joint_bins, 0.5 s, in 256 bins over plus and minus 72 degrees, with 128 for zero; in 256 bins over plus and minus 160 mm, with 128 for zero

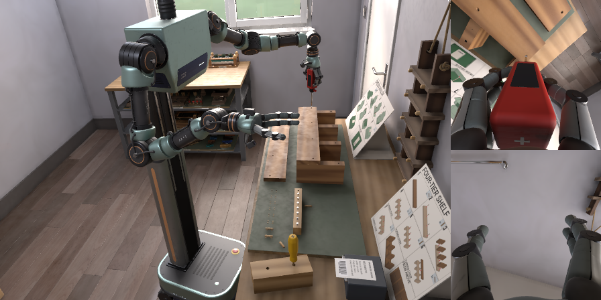R joints -5 14 128 0 -32 -82, 587 -271 1310, 100 2 1, -2 99 -10, 126, tips 0 -73 145, 12 71 147, -12 71 147. L joints 18 59 61 53 -90 -59, 427 668 1088, 1 2 -100, -83 56 1, 35, tips 0 25 144, 12 -27 146, -12 -27 146. Torso joints 932. Base. Camera 863 -1140 1784, -42 75 -51, 89 44 -10

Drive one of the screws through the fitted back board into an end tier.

128 128 128 128 128 128 255 128 128 128 128 128 128 128 128 128 128 128 127 128 128 128 41 128 128 128 128 128 128 128 128 128 128 128 128 128
